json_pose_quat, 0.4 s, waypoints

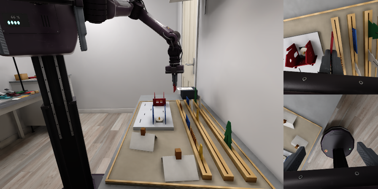R 438 68 378, 0 0 -100, 0 -100 0, 110. L 45 680 157, 1 1 -100, 76 65 1, 2. Base. Camera 739 104 349, -87 41 -27, 45 89 -7
{"right": {"position": [0.438, 0.068, 0.378], "rotation": [0.001, 1.000, 0.000, -0.001], "gripper": 0.110}, "left": {"position": [0.045, 0.680, 0.157], "rotation": [0.001, 0.420, 0.907, 0.005], "gripper": 0.002}, "base": [0.000, 0.000, 0.000]}

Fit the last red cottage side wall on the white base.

{"right": {"position": [0.438, 0.069, 0.378]}, "left": {"position": [0.026, 0.651, 0.172], "rotation": [0.002, 0.611, 0.791, 0.000], "gripper": 0.000}}
